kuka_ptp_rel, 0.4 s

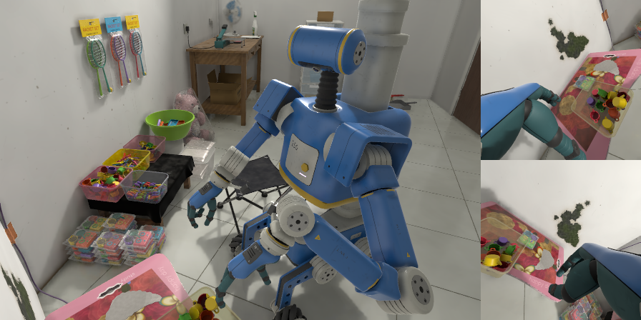R joints 41 11 -42 119 4 -112 54, 498 32 256, 9 1 -100, 100 3 9, 9, tips 15 30 124, 15 64 125, 6 44 74. L joints 12 51 7 130 47 -97 29, 484 321 284, 0 0 -100, -100 0 0, 96, tips 15 12 123, 21 -106 124, 4 -106 125. Torso joints 118. Base. Camera 677 722 867, -36 -80 -48, -91 41 0

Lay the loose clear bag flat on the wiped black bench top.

R: GRIP(9.6)
SET_base({forward -98.6, left -0.5, turn_left 1.56})
